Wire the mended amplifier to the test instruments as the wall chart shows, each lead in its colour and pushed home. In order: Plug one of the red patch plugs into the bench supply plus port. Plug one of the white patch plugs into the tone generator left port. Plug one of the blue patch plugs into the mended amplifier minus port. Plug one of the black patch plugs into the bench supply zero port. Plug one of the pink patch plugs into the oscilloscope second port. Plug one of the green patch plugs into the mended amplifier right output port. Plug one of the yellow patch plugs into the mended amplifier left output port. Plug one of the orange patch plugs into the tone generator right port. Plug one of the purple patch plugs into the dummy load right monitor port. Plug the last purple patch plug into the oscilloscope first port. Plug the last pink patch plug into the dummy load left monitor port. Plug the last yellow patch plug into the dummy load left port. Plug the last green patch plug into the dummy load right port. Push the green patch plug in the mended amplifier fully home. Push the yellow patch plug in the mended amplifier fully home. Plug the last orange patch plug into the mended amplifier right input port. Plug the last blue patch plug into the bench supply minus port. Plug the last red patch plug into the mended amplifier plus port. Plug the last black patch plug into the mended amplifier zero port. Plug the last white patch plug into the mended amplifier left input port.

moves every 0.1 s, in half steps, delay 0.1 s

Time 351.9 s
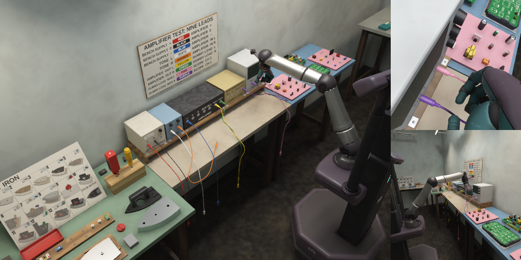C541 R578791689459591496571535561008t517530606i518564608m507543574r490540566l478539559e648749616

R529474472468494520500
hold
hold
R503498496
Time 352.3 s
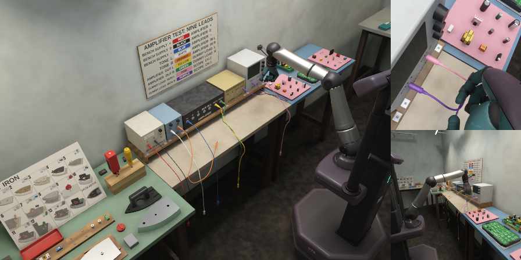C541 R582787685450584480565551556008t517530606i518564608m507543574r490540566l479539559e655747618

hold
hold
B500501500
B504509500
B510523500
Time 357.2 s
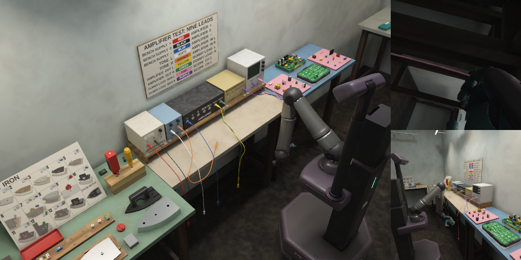C541 R626875647577541549451488587018t517524606i517570607m507544574r490540566l479539559e609766616

R468624514507454479500e406668506
R445620511505454479500e420654490
R427618510503454479500
R412616509501452480500
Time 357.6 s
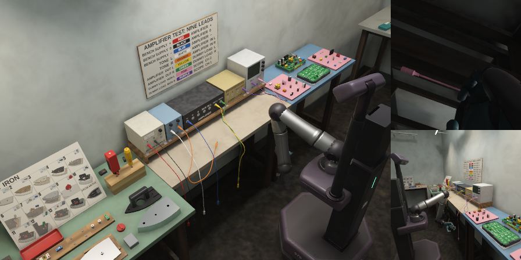C541 R620894650567529568430492571018t517524606i517570607m507544574r490540566l479539559e593792619

R412608507502454482500
R434578505500466486500
hold
hold
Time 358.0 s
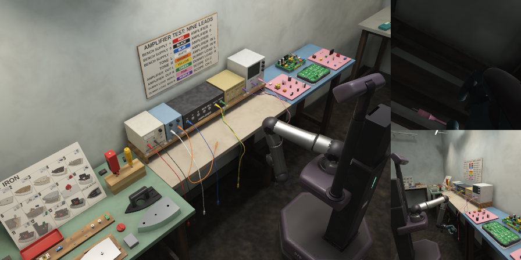C541 R607910651553523582416500554018t517524606i517570607m507544574r490540566l479539559e585810613

R496504501
R500502500
hold
R504500503500498502500
R518504516500488502500
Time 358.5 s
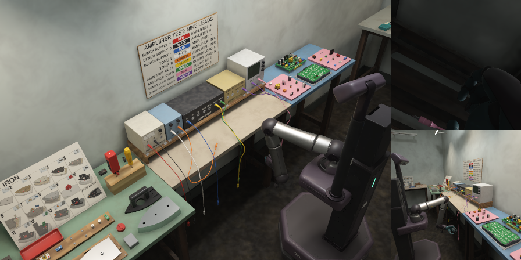C541 R605911651551522583415500553018t517524606i517570607m507544574r490540566l479539559e584812612

R534508528500478500500
R548512540500468500500
R552514544500464500500e500554502
R554514545500462500500e495564491
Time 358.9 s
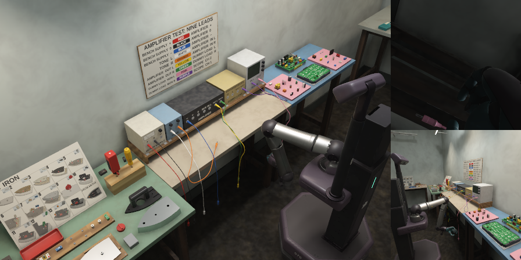C541 R610912656541522588409500542018t517524606i517570607m507544574r490540566l479539559e584815613

R552514544500464500500e489574475
R538508531500472500500e489558477
hold
hold
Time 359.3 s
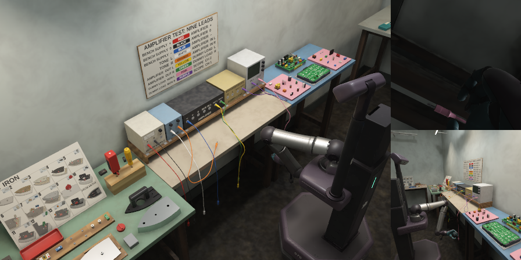C541 R616914663524522594403500525018t517524606i517570607m507544574r490540566l479539559e583827610

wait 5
R502500502
hold
hold
R501504508t500501500i500499500e497506494
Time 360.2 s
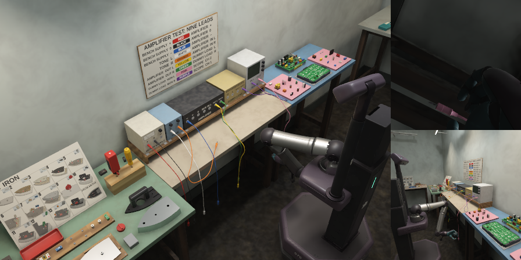C541 R617914663523522595403500524018t517524606i517570607m507544574r490540566l479539559e583827610

R500508516t500504499i500496499m500500499r500500499l500500499e496514488
R501510522t500501500i500499500m499500500r500500501l500499500e494516485
R503508524t500504499i500497499m500500499r500500499l500500499e494516485
R505506524t500499500i500500501m500500501r500500501l500500501e497512490
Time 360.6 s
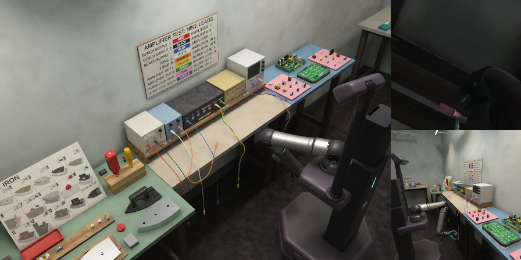C541 R617916666523522595403500524014t517526606i517568607m506544574r490540566l479539559e582829608

R505504520t500503499i500496499m500500499r500500499l500500499
R504502516t500499500i500499500m500500501r500500501l500500501
Rt500504499i500496499m500500499r500500499l500500499
Rt500500501i500500501m500500501r500500501l500500501
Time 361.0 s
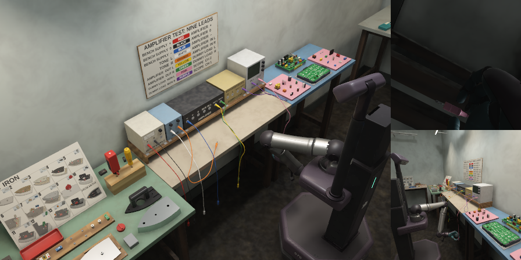C541 R617916668523522595403500524011t517528605i518565607m506543573r490540565l479539559e582830608

R502500500t500503499i500497499m500500499r500500499l500500499
Rt500500501i500499500m500500501r500500501l500500501
Rt501503499i501496499m500500499r500500499l501500499
Rt500503501i500497501m500500501r500500501l501500501
Rt500504501i500497501
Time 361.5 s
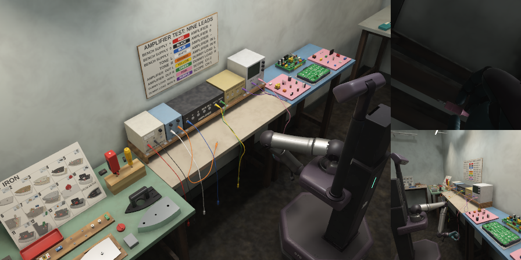C541 R617917669523522595403500524006t518531605i518562606m506543573r490540565l479539559e582831608

Rt500503501i500496501l500500501
Rt500503500i500496500
Ri500495500
Rt500499500i500499500
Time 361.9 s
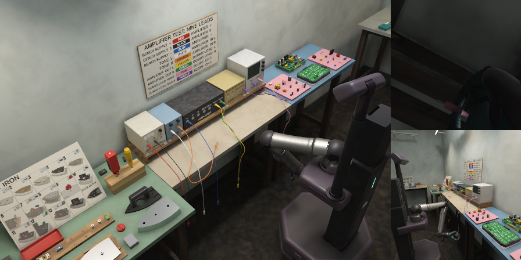C541 R617917669523522595403500524001t517535607i518558608m506543574r490540566l479539560e582831608

Rt501502498i501497498m500500499r500500498l500500499
Rt501506496i501494496m500500497r500500497l500500497
Rt501508496i501493496r500500497l501500497
Rt501506497m500500497r500500497l501501497
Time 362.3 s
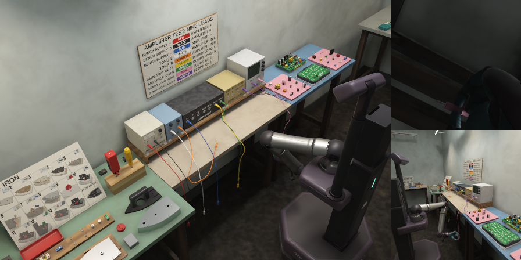C541 R617917669523522595403500524000t518535605i519556607m507543571r490540564l479539557e582831608

Rt501508497i502493497m500500497r500500497l501501497
Rm500500497r500500497
Rm500500497r500500497l500500498
hold
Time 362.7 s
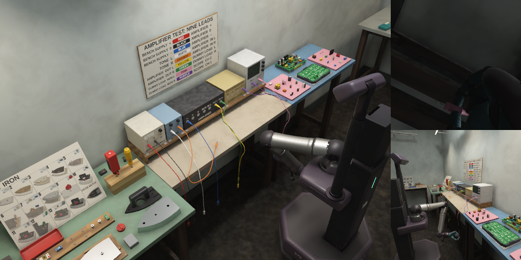C541 R617917669523522595403500524000t518536606i520556607m507543568r491540560l479540554e582831608

Ri500492496m500500497r500501497l500500498
R504498498
R512490482502506504500t501506497i500493496m500500497l500501498
R524480467503510508500m500501498r499501499e492502483
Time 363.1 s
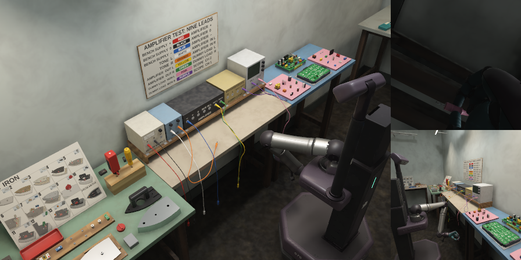C541 R618916668523522595403500524000t518536606i519556607m507543564r491541557l479540552e582831608

R528464454504516514500i501494497l500501499e484494470
R528450450502520518500i501494497m500501499r499501499l500501499e482476470
R520430451501526522500r500501499e486436486
R510414456501532526500r500502499
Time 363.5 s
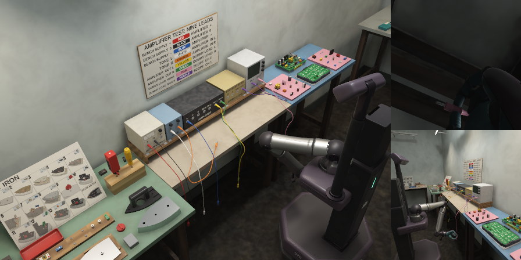C541 R622911662529523593405493532000t518535606i519556608m507545563r490542556l478542551e580830605

R503396459500538530500
R497388462500540532500
R495380462498540534500
R495378462498542534500
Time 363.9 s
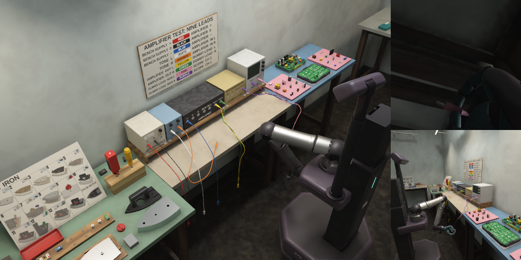C541 R623896655543529586416478549000t518535606i519556608m507545563r490543556l478542551e580812605

R493376463498542534500
R493376463498542533500
R495376462498542533500
R495376464498542534500
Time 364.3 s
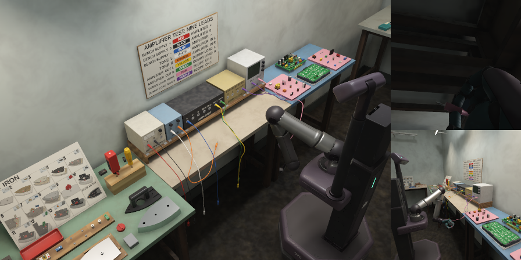C541 R622877649555539574434465567000t518535606i519556608m507545563r490543556l478542551e586784603

R495376464496542535500
R495376464496540535500
R495376464496540535500e648358432
R494376467498540534500e656378427
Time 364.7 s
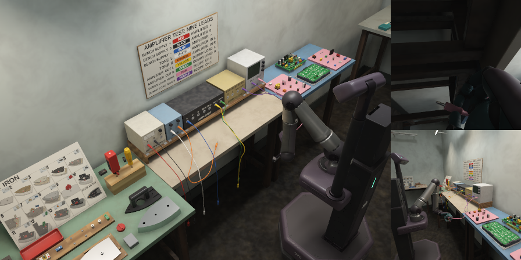C541 R621858643561551560458456580000t518535606i519556608m507545563r490543556l478542551e603757596

R490378473497538537500e658398427
R483378480497536539500t501505498e654418426
R477378491495532541500e644436429
R470380500496528543500
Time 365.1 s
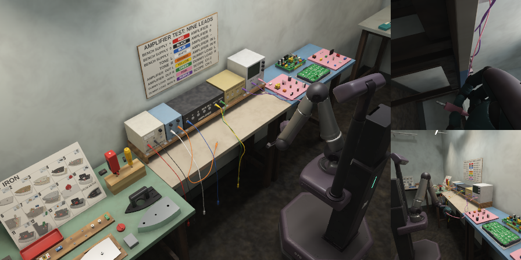C541 R618837638560566545488452587000t518535606i519556608m507545563r490543556l478542551e633736582

R465380507496526545500
R463382511496526547500
R461382513498524549500
R461382513498524549500
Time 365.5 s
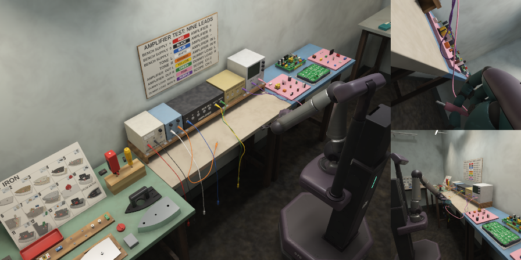C541 R613822639549579537509453588000t518535606i519556607m507545563r490543556l478542551e647732575

R461384513496524547500
R461390513494524547500
R460402515490522546500
R460416515488522544500
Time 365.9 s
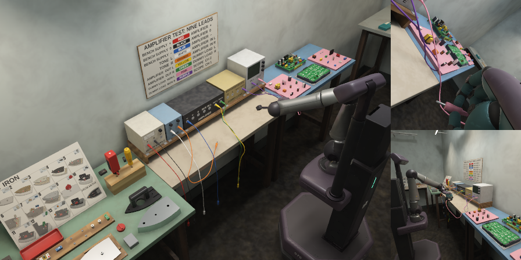C541 R606804640531590529532461586000t518535606i519556607m507545563r490543556l478542551e657731569

R460436517481520543500
R460450517475518542500
R458462518471516542500
R458468518471516542500
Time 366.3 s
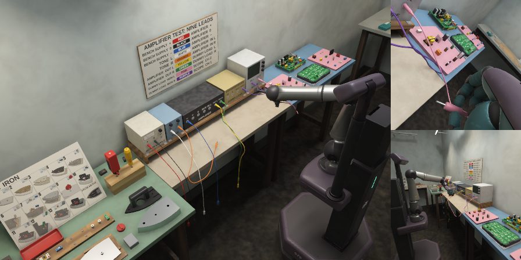C541 R598795642512598517548479585000t518535606i519556607m507545563r490543556l478542551e658731568

R458472518469516540500
R460472517469516540500
R460472517469514540500
R460474517469514542500
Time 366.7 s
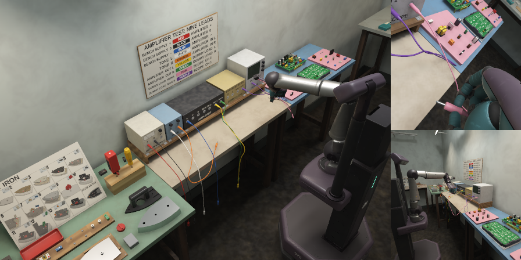C541 R590790644491600500558505582000t518535606i519556607m507545563r490543556l478542551e655731570

R458476518471514540500
R458480520475516538500
R456488522484514530500
R453496526495514523500
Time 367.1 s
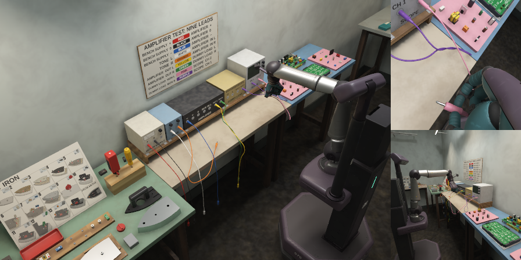C541 R583787647470595486560530574000t518535606i519556607m507545563r490543556l478542551e652732574

R450510533511514511500
R447522539524514501500
R443534542535514491500
R441540544543514486500
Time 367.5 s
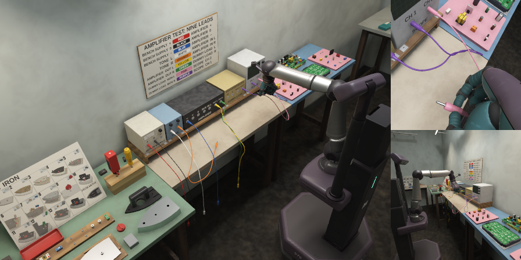C541 R574788652464593494564529571000t518535606i519556607m507545563r490543556l478542551e647733578

R439542546548514484500
R439544546550514481500
R440544548550514481500
R441542544546514482500
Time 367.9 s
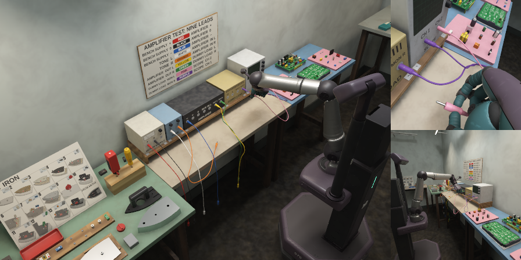C541 R565796660474594520571505570000t518535606i519556607m507545563r490543556l478542551e637735582

R458530532535510487500
R476516517
hold
hold
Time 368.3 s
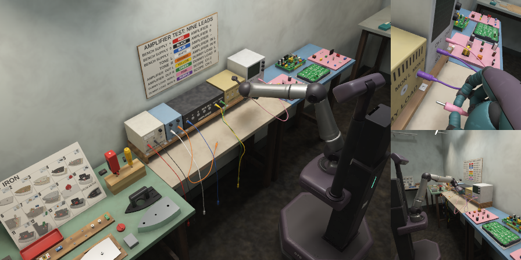C541 R559800666482591538575488566000t518535606i519556607m507545563r490543556l478542551e625740585

hold
R502500500
R500500502t502507497
R490502517496504497500t502508496i501493496
R476504533491508493500t502509496i501492496
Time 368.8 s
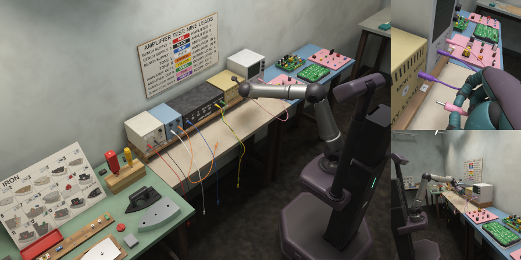C541 R558800666482591538575488565000t518535606i519556607m507545563r490543556l478542551e625740585

R466508547487512490500
R462508549487512490500
R472506536
hold
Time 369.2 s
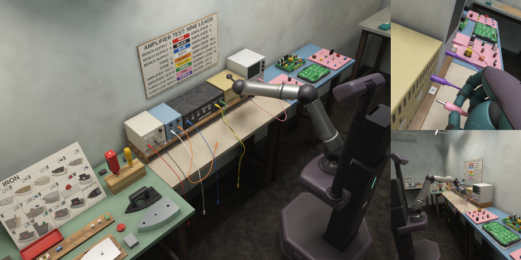C541 R554801672488593534577488562000t519536606i519556608m507545563r490543556l478542551e616746591

R497500508498502498500
hold
hold
hold
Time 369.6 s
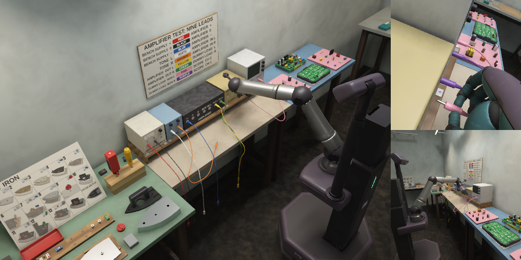C541 R552802674490594532578488561000t519536606i519556608m507545563r490543556l478542551e613749593

R496496502
R491496505
R489494507
R491494509
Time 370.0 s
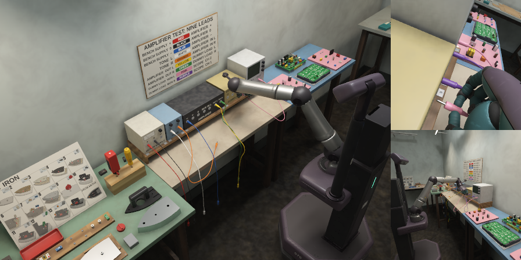C541 R551802675490594532578488561000t519536606i519556608m507545563r490543556l478542551e612750594

R497494508
R499496506
hold
hold
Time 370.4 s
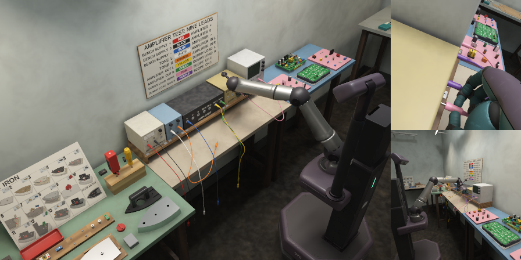C541 R550801676490594531578488561000t518536606i519556608m507545563r490543556l478542551e610751595

hold
R499498504t502513493i503487492m500500501r500499501l500500501
R495498509t503519489i504482487
R491498511t503520488
R487498512i504482487r500501499
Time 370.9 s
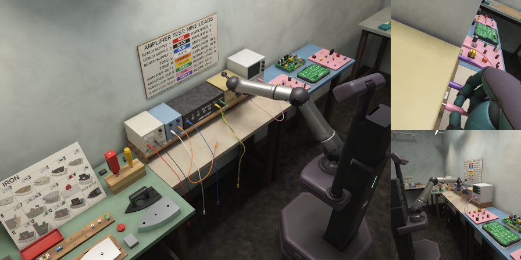C541 R550801676490594532578488561000t518536606i519555607m507545563r490543557l478542551e610751595

R485498512m500500499
R485498512t504518489i504481487
R487498512
R491498511
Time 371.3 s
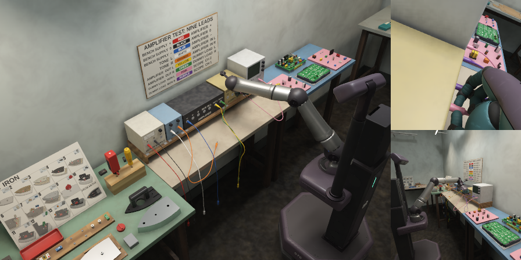C541 R548801678490594532579488561000t516537605i519556608m507545563r490543556l478542551e608753596

R493498505
R490498503
R490500501
R492502503
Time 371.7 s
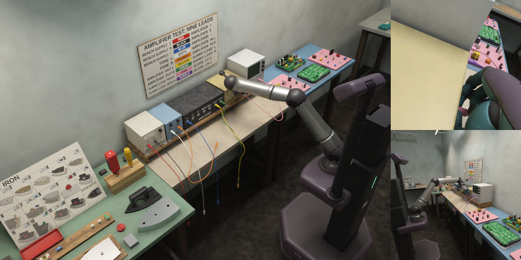C541 R547801679491594532579488560000t517538605i519556608m507545563r490543556l478542551e607755597

R495502505
R497500504t505517491l500500499
R497500504
R497500504
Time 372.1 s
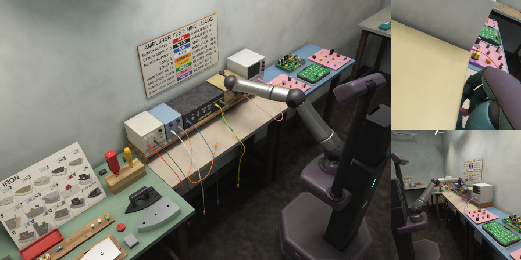C541 R547801679490594532579488560000t516538605i519556608m507545563r490543556l478542551e607755597

hold
hold
R500500502
R504498501
hold
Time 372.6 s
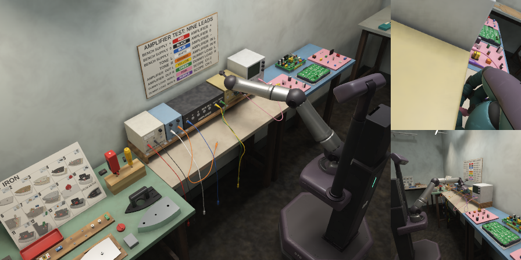C541 R547801679490594532579488561000t517538605i519556608m507545563r490543556l478542550e607755597

Rt504513494i503485490
Rt501505498i501494497
Rt500499500i500501500
Rt500497500i500503500
Rt500496500i499504500
Rt501494502i499507500m500499505r500498504l501499504
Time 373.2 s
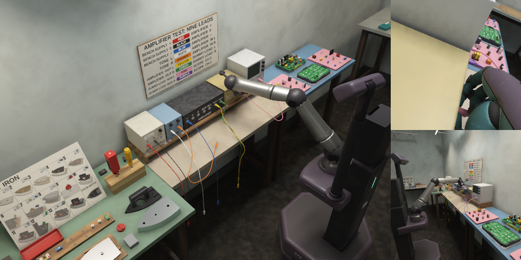C541 R547801679490594532578488561001t516535605i519558608m507545563r490543556l478542550e607754597

Rt501494501i499505500m500498507r500499503l500499503
Rt501499500i499505500m500499509r500498506l501498505
R506498499t500501500r500499504l500499502
R511490493i499504501m500501504r500500504
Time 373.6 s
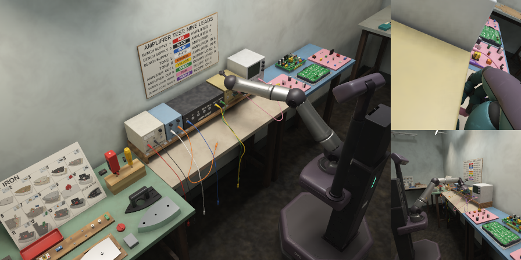C541 R547801679490594532578488561008t517529606i518562607m507543570r490542560l478540554e607754597

R518482486498500502500r500500502l500500502
R523476479493500507500i499504501r500500502
R523476477487498512500r500500502
R523476477482496516500i500499500r500500502l501500502
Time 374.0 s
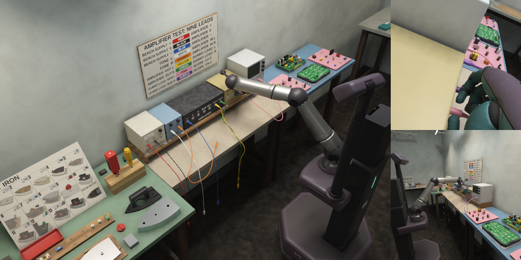C541 R549799678490595531578489561009t517530607i517566608m507544574r490541564l478540557e609752596

R521476479477496521500i500497500r500499501
R521478479471494526500r500499501
R521480479467494528500l500500501
R521480479466494531500
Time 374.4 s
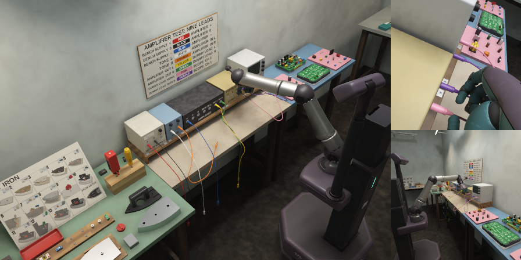C541 R551796674479596520578504563008t517530607i518564608m507544574r490540566l479539559e616747596

R523480479466494531500
R525478477464494531500
R527476474463494529500
R530474470463492527500
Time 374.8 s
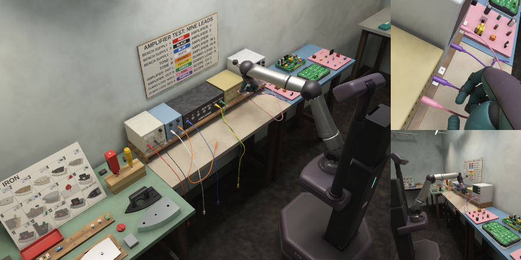C541 R554793669462592499572531562008t517530607i518564608m507544574r490540566l478539559e627743597

R530474470463492525500e550486512
R523478477472494518500
R514486486
hold
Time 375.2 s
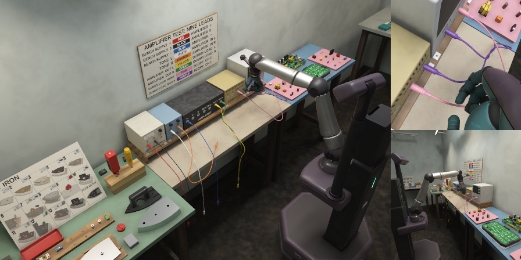C541 R558789665452586482566548558008t517530607i518564608m507544574r490540566l478539559e633741598

hold
hold
hold
R515504460501488490500t500493501i499506499
R528508422501476480500
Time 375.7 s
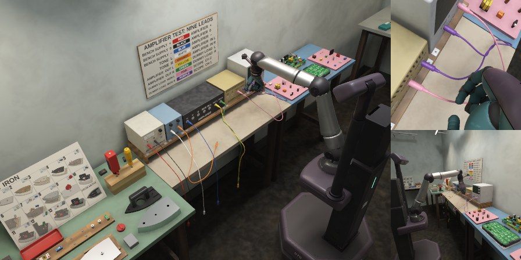C541 R558788664451585479565551557008t517530607i518564608m507544574r490540566l478539559e633741598

R540510388502466471500t500495500
R544512375502464466500i500502500
R544514371501462464500
R544516371499462464500
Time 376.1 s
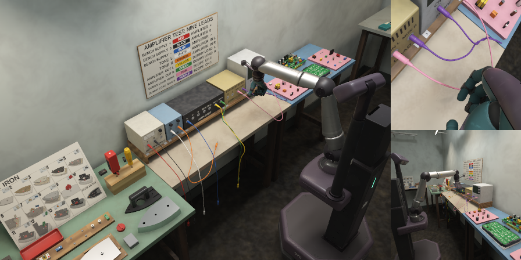C541 R564790647468591473561541568018t517524607i517570607m507544574r490540566l478539560e639736588

R542518374499460464500
R539522378501462464500
R530530387503462463500
R519538399505462463500
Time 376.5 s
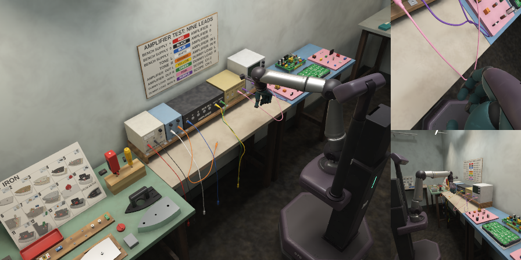C541 R571793630489595470553531578018t517524607i517570607m507544574r490540566l478539560e643734582

R507550414507462463500
R497558428509464462500
R488566437511466462500
R483572444511466462500
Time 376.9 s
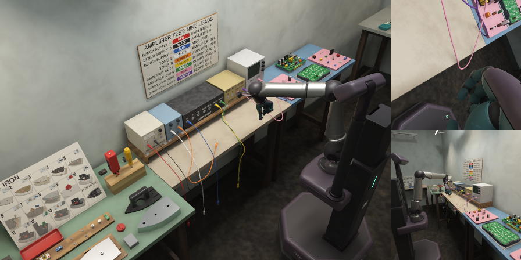C541 R573800615514595474541518589018t517524607i517570607m507544574r490540566l478539560e642734579

R483574444511466462500
R481576444513464462500
R483576444513464462500e423530512
R483576444513464464500
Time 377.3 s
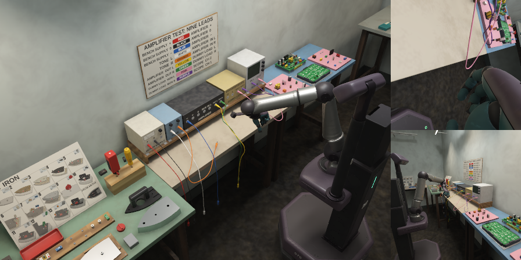C541 R571812607538591485527505596018t517524607i517570607m507544574r490540566l478539560e632736581

R483576444511466464500
R483576444511466464500
R483578444513466464500
R483580448513464464500
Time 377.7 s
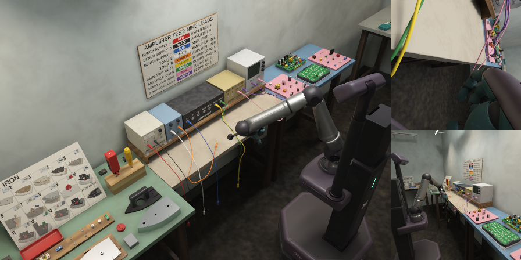C541 R569825598559581502505494600018t517524607i517570607m507544574r490540566l478539560e616744581

R482586452514462466500
R481592460514462468500e414558459
R480600468514460472500
R481608474515458474500
